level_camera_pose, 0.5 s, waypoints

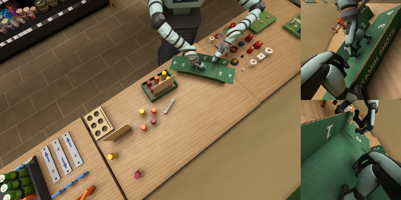R 316 955 573, 0 100 0, 90 0 -43, 28, tips 13 11 91, 13 66 91, 5 37 63. L 427 911 618, -9 99 -12, 59 15 80, 29, tips 13 -10 91, 13 -68 91, 5 -36 62. Base. Camera 956, -6 95 32, 100 6 0
R579739393500600500590500457028t500500500i500500500m500500500 L607728405491599488559515580029t500500500i500500500m500500500 B500500500

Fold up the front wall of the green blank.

R579742393500600500590500457033t497499500i499509503m501500500 L598730394497600497566504575026t500497498i500501500m500500499
